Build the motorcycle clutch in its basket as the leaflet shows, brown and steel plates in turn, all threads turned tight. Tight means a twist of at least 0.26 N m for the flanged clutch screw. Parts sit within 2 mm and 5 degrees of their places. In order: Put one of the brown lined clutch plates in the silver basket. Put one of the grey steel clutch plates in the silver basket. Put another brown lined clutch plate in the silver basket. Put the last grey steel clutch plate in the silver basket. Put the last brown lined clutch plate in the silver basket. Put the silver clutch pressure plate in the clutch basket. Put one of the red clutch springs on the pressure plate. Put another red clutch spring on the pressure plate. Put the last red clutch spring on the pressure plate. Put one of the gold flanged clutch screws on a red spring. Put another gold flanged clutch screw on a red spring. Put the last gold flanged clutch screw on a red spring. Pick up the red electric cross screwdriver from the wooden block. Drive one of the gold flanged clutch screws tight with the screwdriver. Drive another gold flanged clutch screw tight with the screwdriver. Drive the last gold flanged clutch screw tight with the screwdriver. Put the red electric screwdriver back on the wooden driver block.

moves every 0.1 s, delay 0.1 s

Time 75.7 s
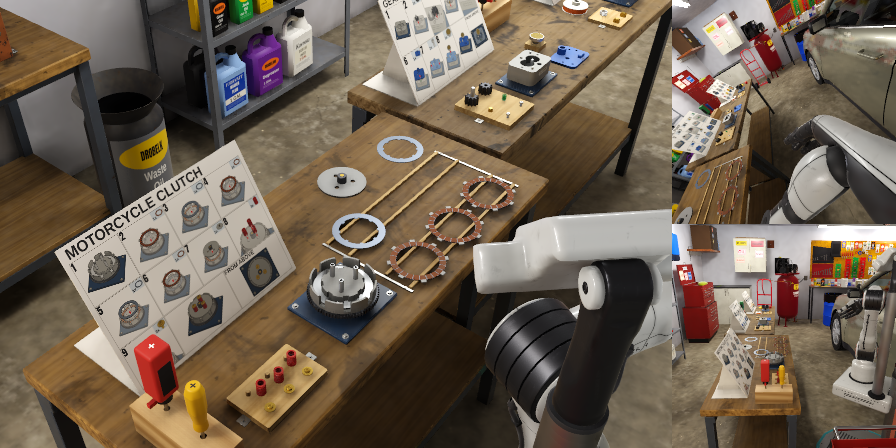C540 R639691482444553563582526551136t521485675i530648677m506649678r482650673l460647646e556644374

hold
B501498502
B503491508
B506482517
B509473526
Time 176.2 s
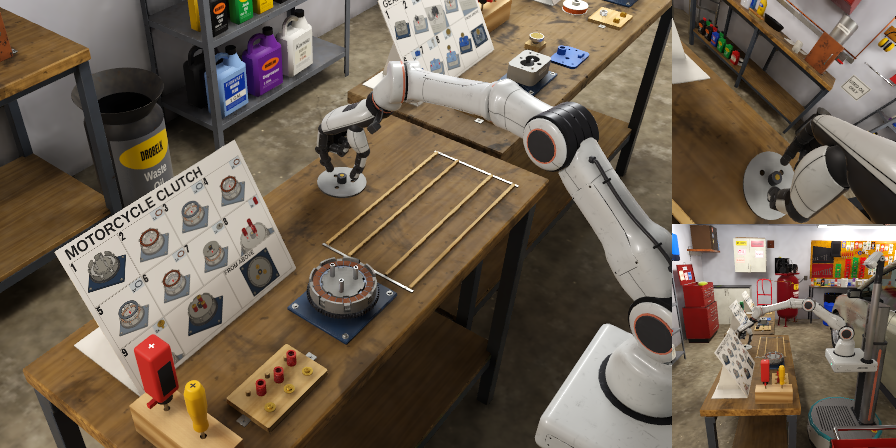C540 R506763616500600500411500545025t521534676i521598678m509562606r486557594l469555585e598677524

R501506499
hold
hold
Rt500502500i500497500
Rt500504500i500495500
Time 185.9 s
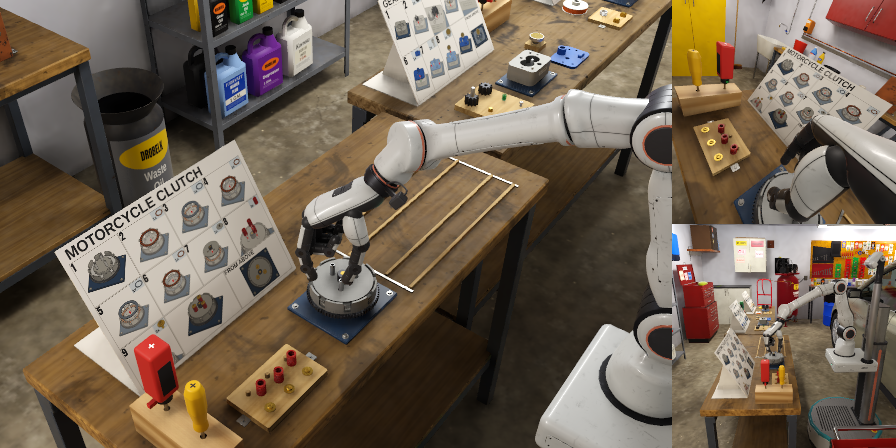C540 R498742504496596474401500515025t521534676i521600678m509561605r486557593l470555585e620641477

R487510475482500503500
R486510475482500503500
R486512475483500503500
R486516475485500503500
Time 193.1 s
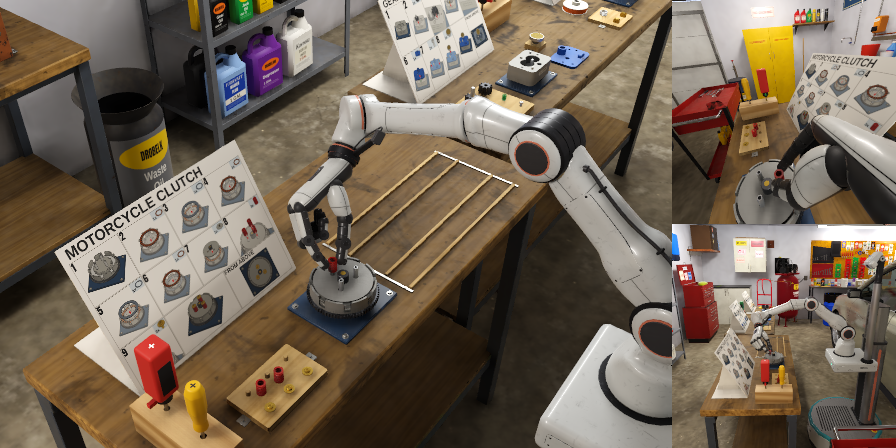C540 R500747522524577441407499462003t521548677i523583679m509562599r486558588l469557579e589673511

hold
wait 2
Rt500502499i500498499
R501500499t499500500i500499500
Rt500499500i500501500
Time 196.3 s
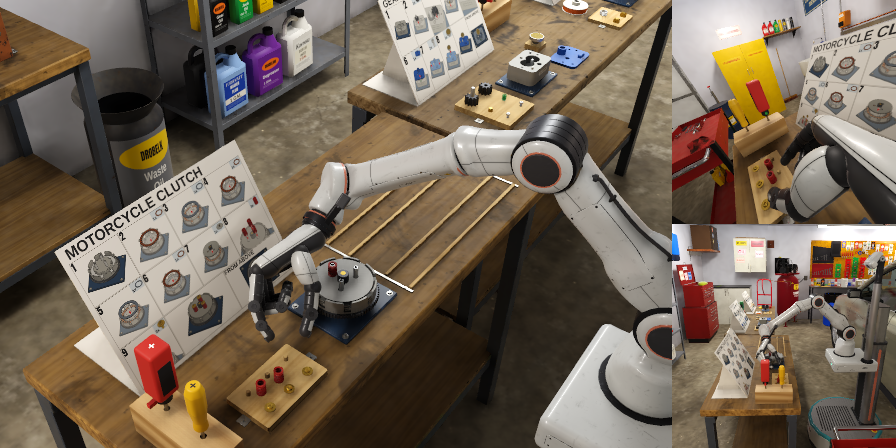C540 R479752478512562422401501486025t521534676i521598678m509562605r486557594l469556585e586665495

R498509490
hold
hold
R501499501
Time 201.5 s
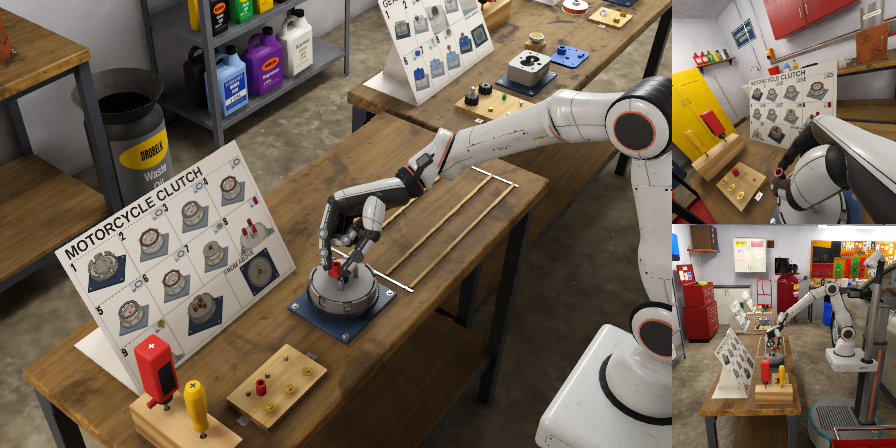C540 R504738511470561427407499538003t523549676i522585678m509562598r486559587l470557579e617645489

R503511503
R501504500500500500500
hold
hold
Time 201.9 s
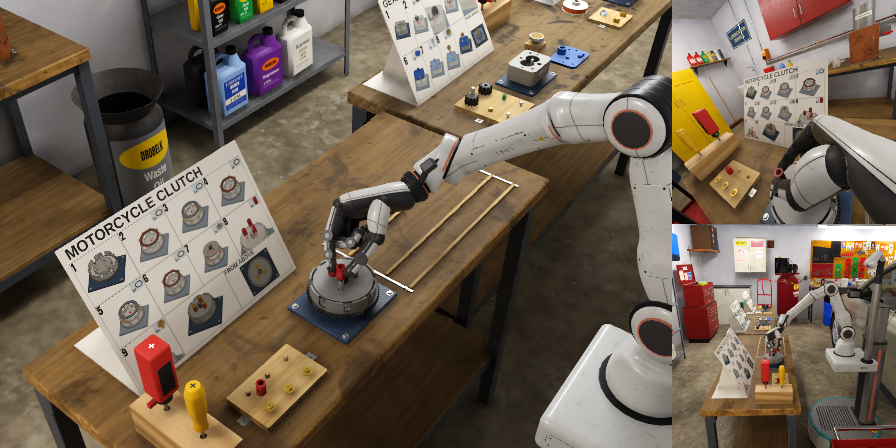C540 R505742512469561427408500539003t522549676i522585678m509562598r486559587l470557579e617645490

hold
R502501500502500500500
R503503500503500500500
R502504499503500501500
R500505499
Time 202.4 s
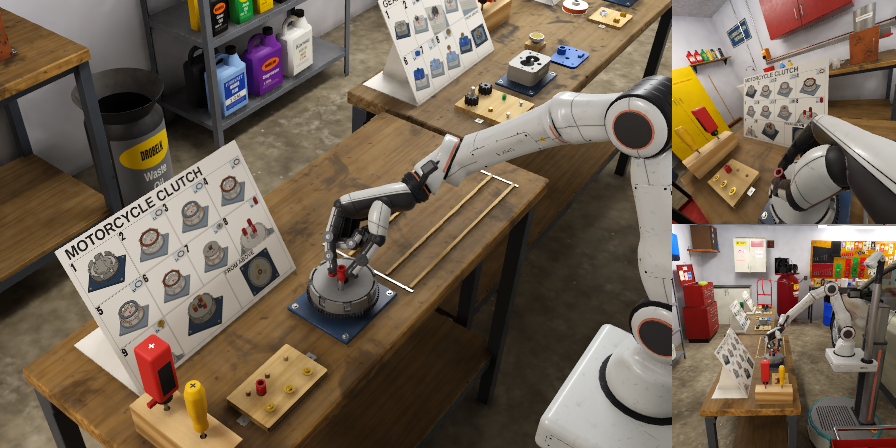C540 R506743512469563429408499539003t522549676i522585678m509562598r486559587l470557579e618645489

R500507499
R501509500
R502511500
R502513500
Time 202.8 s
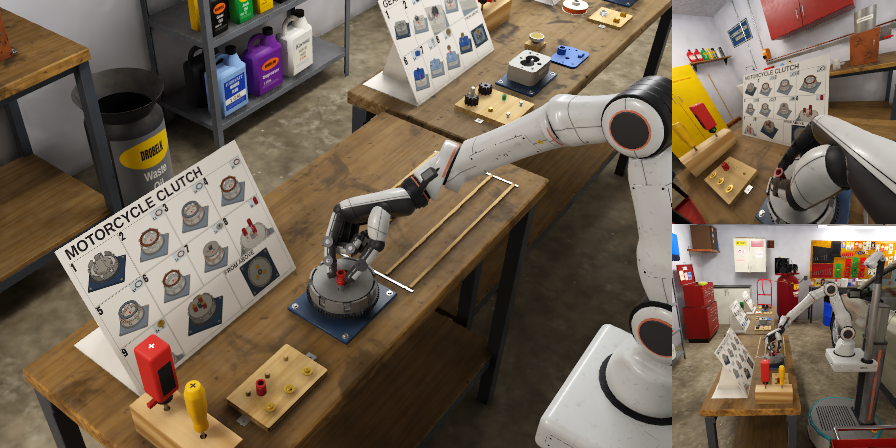C540 R505745512469564429408498539003t522549676i522585678m509562598r486559587l470557579e616646490

R501509500
hold
hold
hold
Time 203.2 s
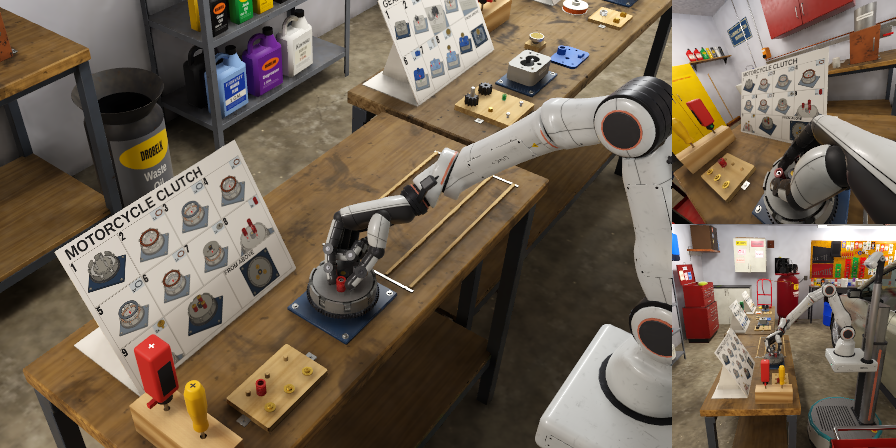C540 R505750512469563429408498539003t522549676i522585678m509562598r486559587l470557579e615647492

Rt499502500
R501500499t500501500i500499500
Rt500499500i500501500
Rt501499500i500502500
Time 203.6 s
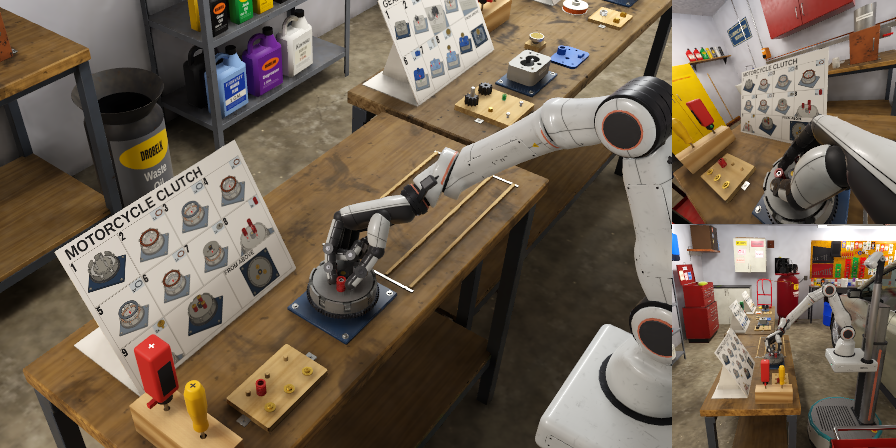C540 R505750512468564429408497539003t522549677i522585678m509562598r486559587l470557579e615647492

Rt501498500i500502500
Rt500497500i499503500
Rt500496500i499504500m500500501r500500501l500500501
Rt499497500m500500503r500500503l500500502
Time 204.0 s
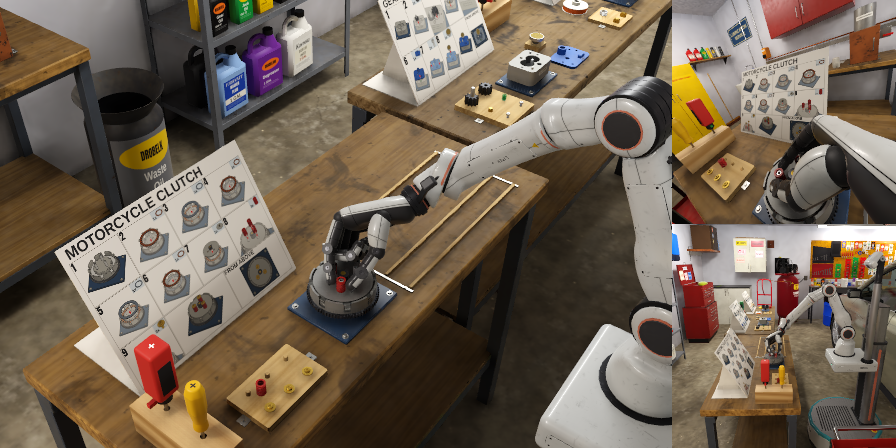C540 R505750512468564429408498539006t523546677i522587678m509562598r486559587l470557579e615647492

Rt499498500m500499504r500498504l500499503
Rm499500503r500499504l500499504
Rm499500503r499500503
Rm499500503r499500502
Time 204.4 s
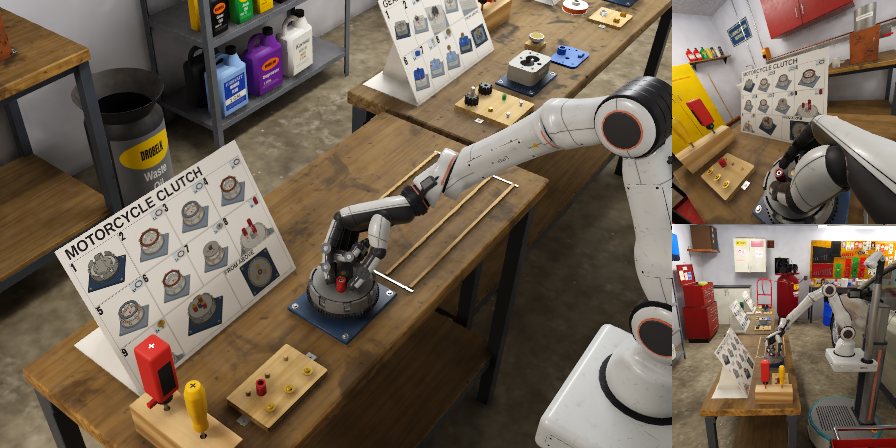C540 R505750512468564429408498539011t522543677i522590678m509561602r486557591l470556582e615647492

R501499500m500500503l501500501
hold
R501498500t500498500i500501500r500500501
R501490500t500492500i500507500m499501500
R501479499t500491500i500508500
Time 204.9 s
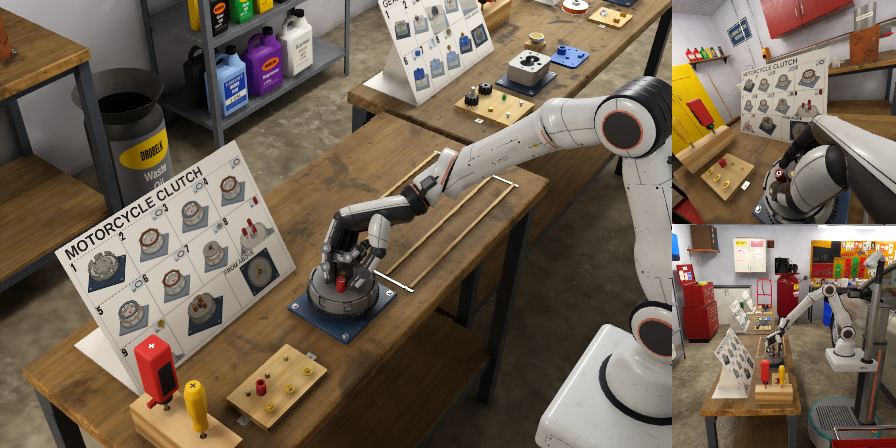C540 R505750512469563429408498539013t522542677i522591678m509561605r486557594l470556584e615647492

R494474489500500500500m499500500
R484476477i500503500
R475488466499500500500
R472500459499500500500
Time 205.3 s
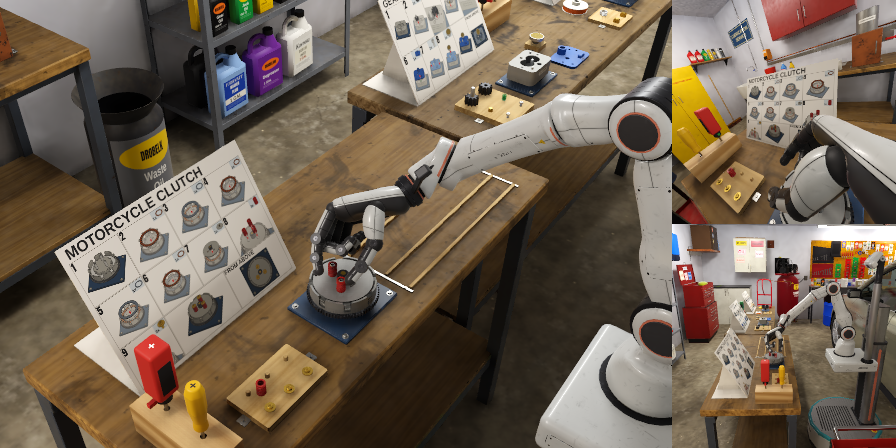C540 R502741507468563429408498539024t521534677i522598678m508562605r486557594l470556584e618644487

R471510456499500500500
R472512456499500500500
R474515456
R476517455499501500500
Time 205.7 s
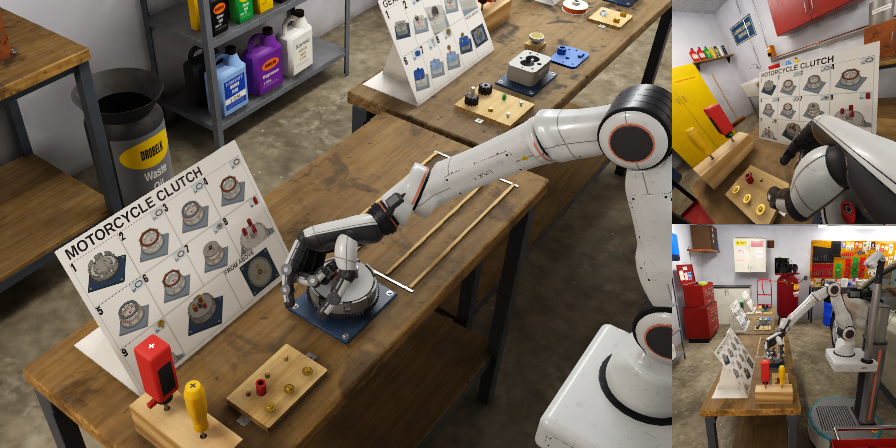C540 R489743489470563428408499538025t522534677i522598678m508562605r486557594l470556584e612645483

R478519458
R479520463
R482518472
R487515481
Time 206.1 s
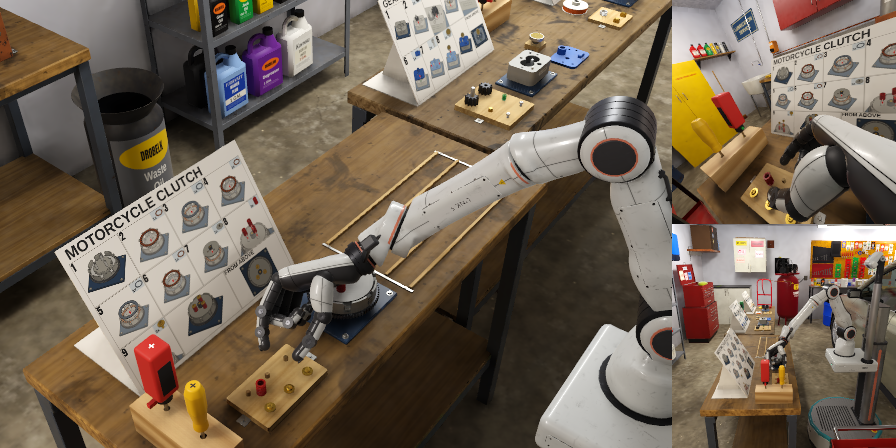C540 R477753469470562427408500538025t522534677i522598678m508562605r486557594l470556584e604648479

R494509491
hold
hold
hold
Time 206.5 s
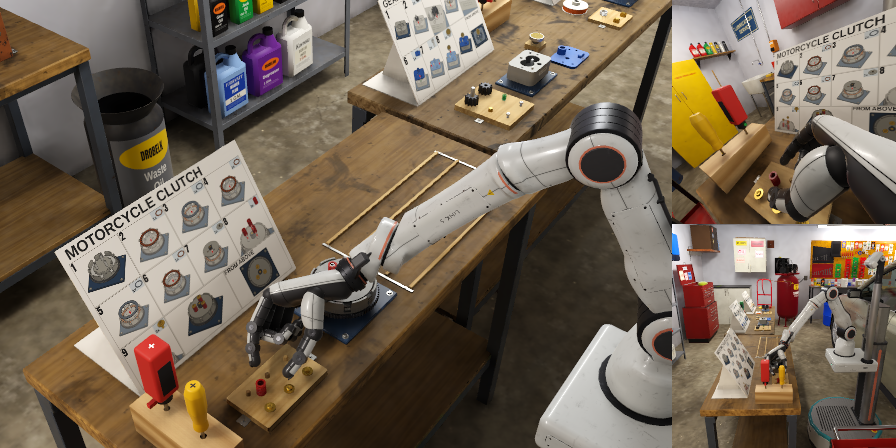C540 R475756466470562428408500539025t522534677i522598678m508562605r486557594l470556584e599650479

hold
R497504498499500500500t500505500i500496500
R492508496t500506500i500495500
R491510493
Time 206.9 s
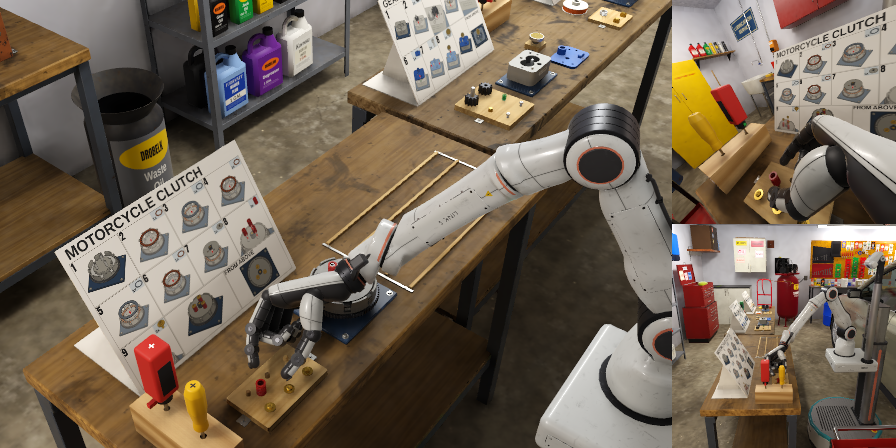C540 R473758465470562427408500539022t522536677i523597678m508562605r486557594l470556584e599651479

R493508492i500497499m500500499r500500499
R495507491t500503499i500497499m500500497r500500497l500500497
R497506492t500501500i500499500m500501500r500500499l501500500
R500503495t500502500i500498500m500500498r500500498l500500498
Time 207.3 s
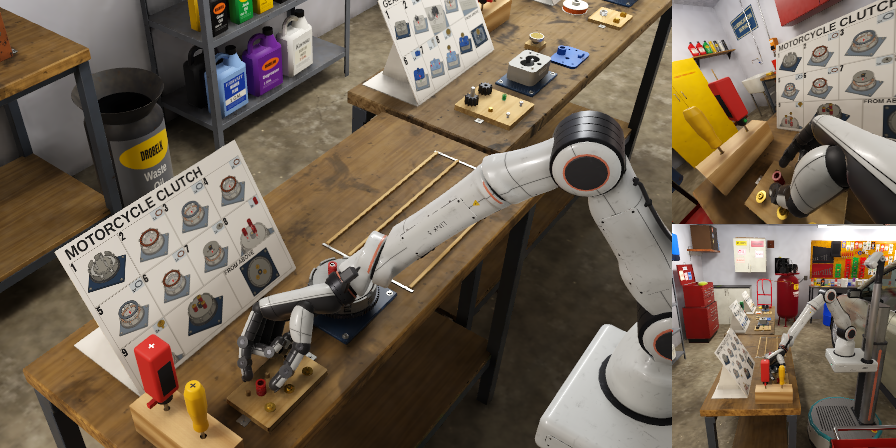C540 R470761462470561427408501539015t522540676i523593678m508562604r486557593l470556584e594653478

Rm500500497r500501497l500501498
Rt499499500i499500500m500500502r500500502l500500501
Rr500500503
Rr500500503
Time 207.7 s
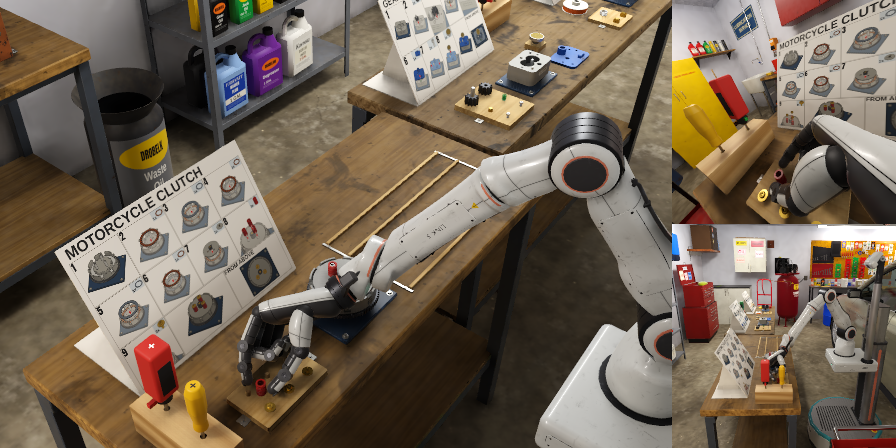C540 R470762461469561427408500539013t522542676i523591678m508562602r486557591l469556582e593654478

Rm499500501r500500501
Rt500503500i500498500
Rt500505500i500496500
Ri501496500
Rt500504500i501496500
